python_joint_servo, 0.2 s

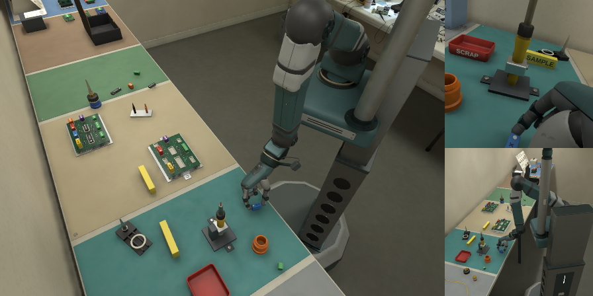R joints -78 53 136 -53 39, 114 426 29, -32 29 -90, 66 75 0, 18, tips 15 23 124, 16 69 125, 7 44 64. Torso joints 756. Base. Camera -47 902 849, 35 -57 -75, -85 -53 1
arm.servo_j([-1.369, 0.921, 2.369, -0.921, 0.677])
arm.gripper.move(0.018)
arm.move_thumb(0.015, 0.023, 0.124)
arm.move_index(0.016, 0.069, 0.125)
arm.move_middle(0.007, 0.044, 0.064)
torso.move(0.756)
base.move(0.000, 0.000, 0.000)

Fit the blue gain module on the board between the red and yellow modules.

arm.gripper.move(0.027)
arm.move_thumb(0.015, 0.017, 0.124)
arm.move_index(0.016, 0.075, 0.126)
arm.move_middle(0.007, 0.044, 0.070)
